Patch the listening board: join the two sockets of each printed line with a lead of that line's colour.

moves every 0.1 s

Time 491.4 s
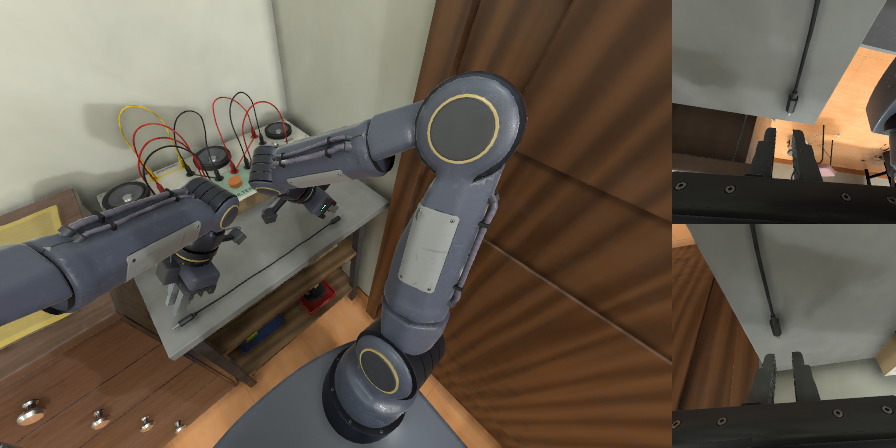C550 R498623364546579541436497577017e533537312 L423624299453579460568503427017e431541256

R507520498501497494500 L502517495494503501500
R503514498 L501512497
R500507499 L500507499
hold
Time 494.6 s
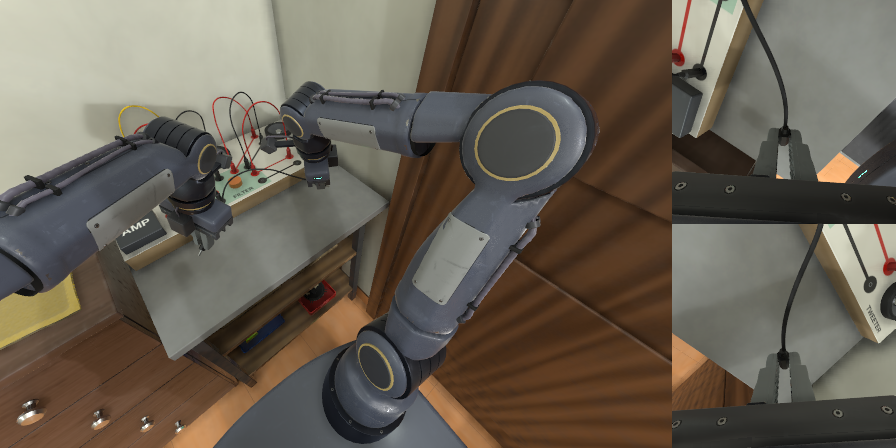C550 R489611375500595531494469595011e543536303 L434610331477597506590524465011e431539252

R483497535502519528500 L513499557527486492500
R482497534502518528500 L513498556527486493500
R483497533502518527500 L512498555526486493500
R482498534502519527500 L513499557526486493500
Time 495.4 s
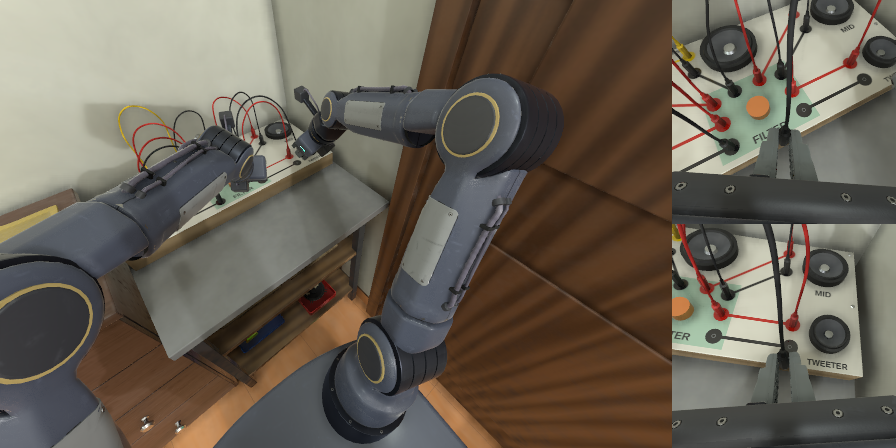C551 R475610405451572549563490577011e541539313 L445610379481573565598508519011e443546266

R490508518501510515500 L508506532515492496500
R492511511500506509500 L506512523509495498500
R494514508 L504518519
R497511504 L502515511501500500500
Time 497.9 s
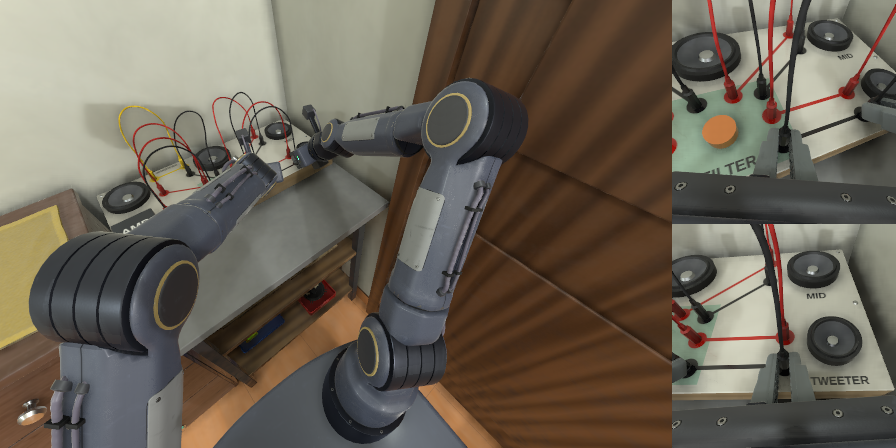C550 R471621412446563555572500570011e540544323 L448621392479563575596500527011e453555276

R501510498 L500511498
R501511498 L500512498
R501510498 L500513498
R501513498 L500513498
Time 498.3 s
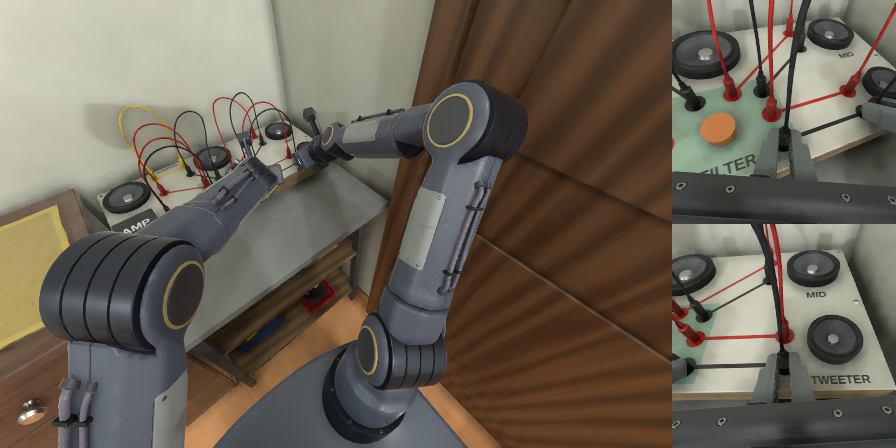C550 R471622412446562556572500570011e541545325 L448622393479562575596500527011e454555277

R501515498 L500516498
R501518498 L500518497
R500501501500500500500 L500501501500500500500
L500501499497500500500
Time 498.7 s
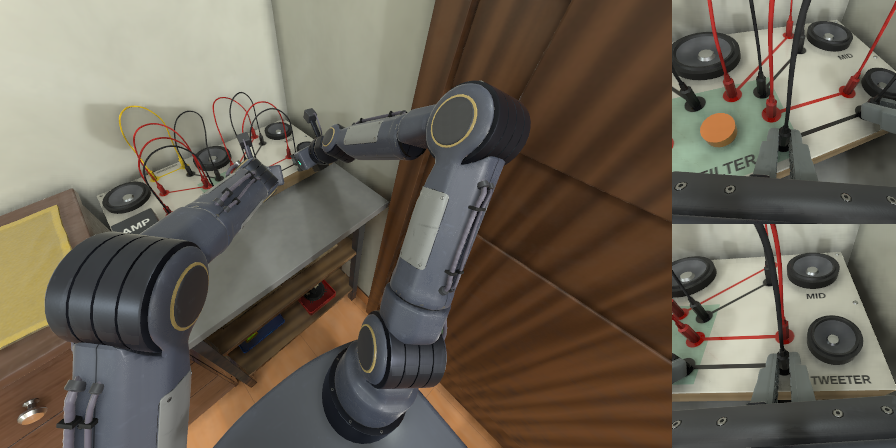C550 R471622412445561557572500570011e543546325 L448622392478561576596500527011e456555276

R500500500
hold
L500501499
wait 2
R500499500 L500500498498500499500
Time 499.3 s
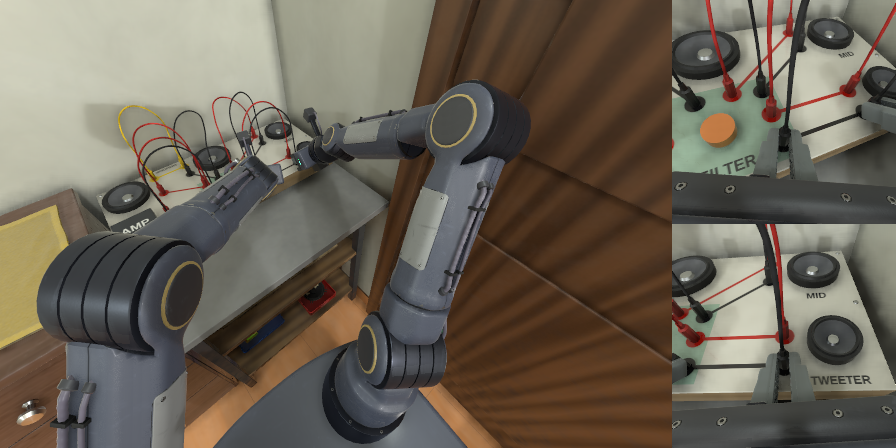C550 R471622412445561557572500570011e542545324 L448622392479562575596500527011e454555276

R500498500 L500499498
hold
hold
R500498500500500500510 L500499498500499500510
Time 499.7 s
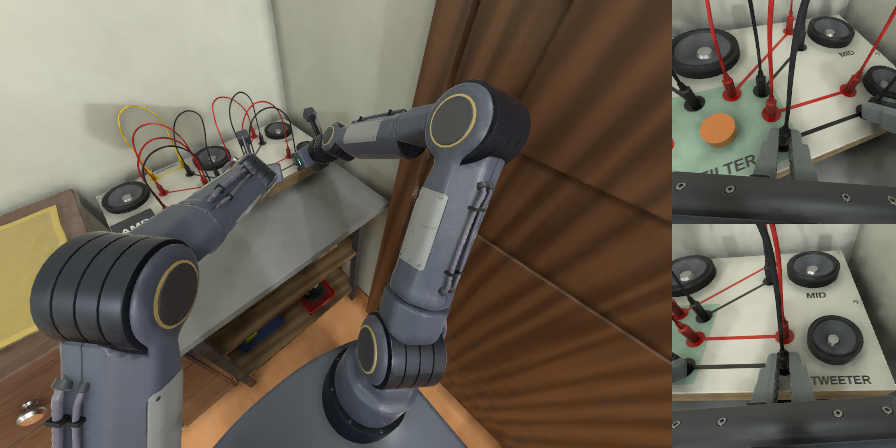C551 R471622411445562556572500570011e542545324 L448622392479564574596500527011e453555276

R500498500500500500506 L500499498500499500506
hold
hold
hold
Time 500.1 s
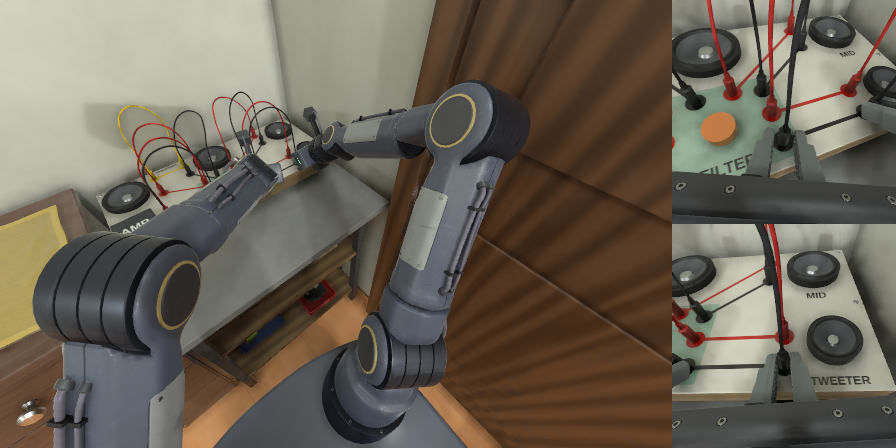C551 R471622412445562556572500570017e542545324 L448622392478564574596500528017e454555276

hold
R501497497 L500497496
R507491492 L502490489
R513484485501500500513 L505482480500500500513
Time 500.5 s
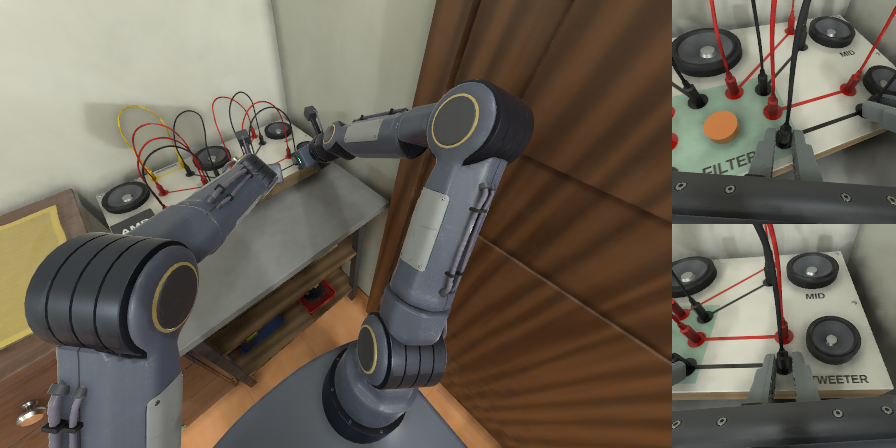C551 R472621410445562556572500570017e543544322 L448621390479564574596500528017e454553274

R518476478 L506474471
R519470473500500500533 L506469465500500500533
R518465469 L503465461
R516463467 L501463460
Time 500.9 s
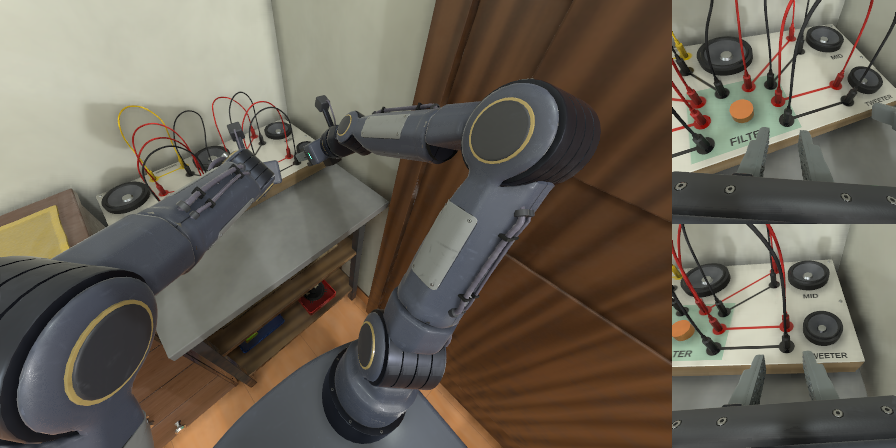C551 R480608400445561557572499569047e547537305 L450608376479563574596500528038e453542259

R513466470 L501467464
R512472475 L501472469
R509478480 L500478476
R506484485 L500483483
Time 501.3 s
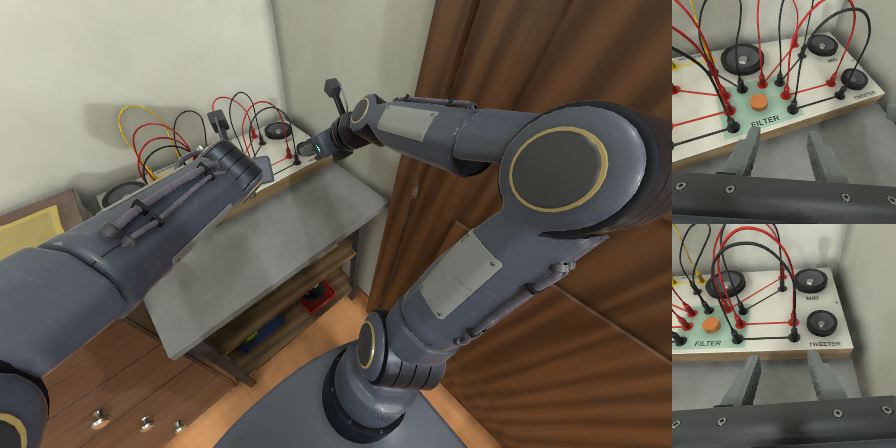C550 R485597390445562557572499570050e548534288 L451597364479564574596500528050e450535246

R503492492 L500492491
R501497498
hold
hold
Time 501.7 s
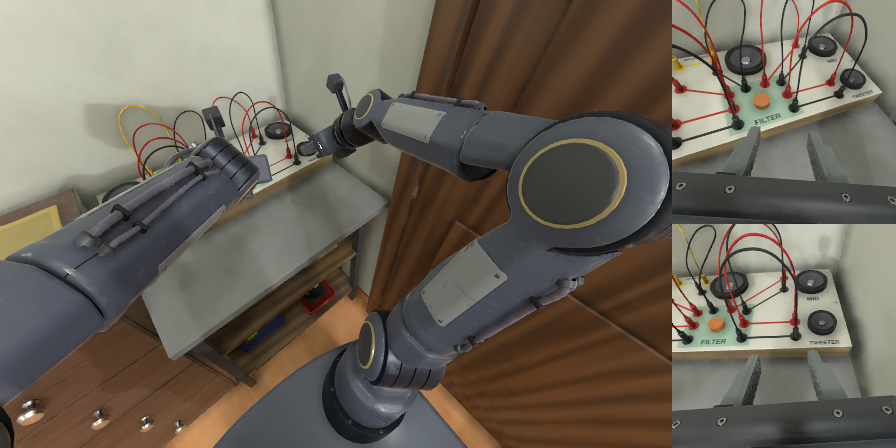C550 R486594387445562557572500570050e548533286 L451594361478564574596500528050e449534243

hold
hold
hold
hold
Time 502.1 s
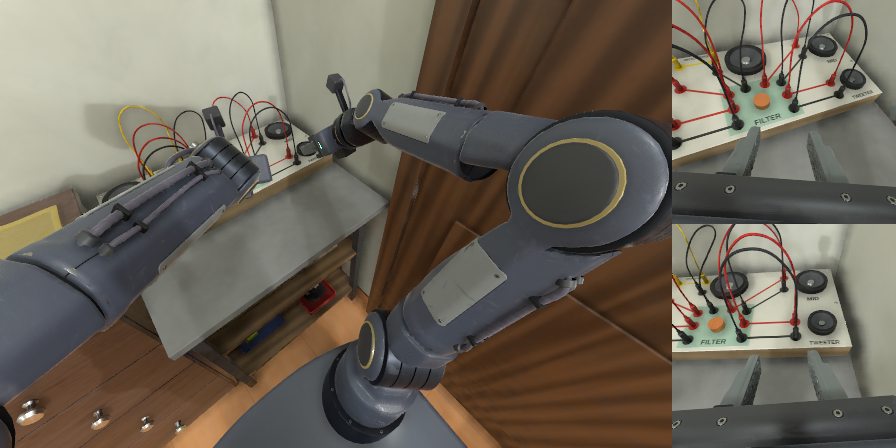C550 R486594388445562557572500570050e548533286 L451594361478564574596500528050e449534244

hold
hold
hold
hold
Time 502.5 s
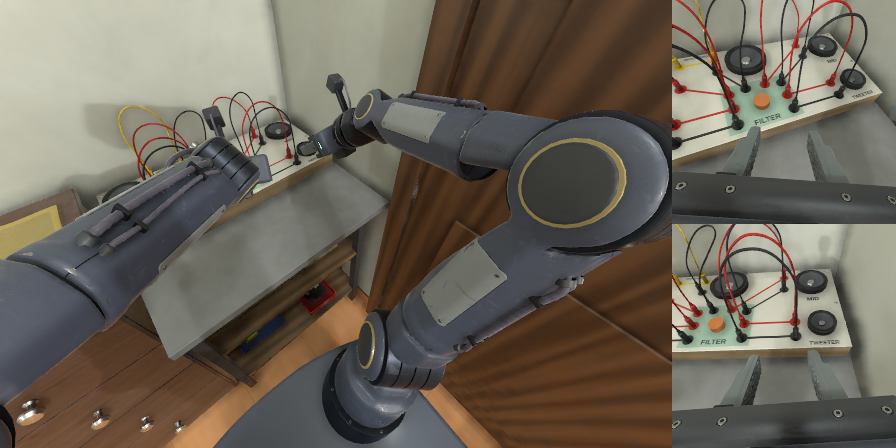C550 R486594388445562557572500570050e548533286 L451594361478564574596500528050e449534244

done
